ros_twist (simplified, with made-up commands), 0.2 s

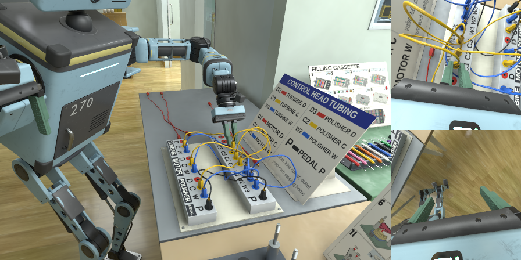R 299 -382 311, 0 0 -100, 0 -100 0, 110. L 552 155 80, 33 -48 -81, -82 -58 0, 14. Base. Camera 707 -600 525, -32 82 -47, 93 37 1

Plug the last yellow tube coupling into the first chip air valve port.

right_twist: {linear: {x: 0.000, y: 0.000, z: 0.000}, angular: {x: 0.00, y: 0.00, z: 0.00}}
right_gripper: {position: 0.110}
left_twist: {linear: {x: 0.000, y: -0.023, z: 0.001}, angular: {x: 0.00, y: 0.00, z: 0.00}}
left_gripper: {position: 0.000}
cmd_vel: {linear: {x: 0.000, y: 0.000}, angular: {z: 0.00}}
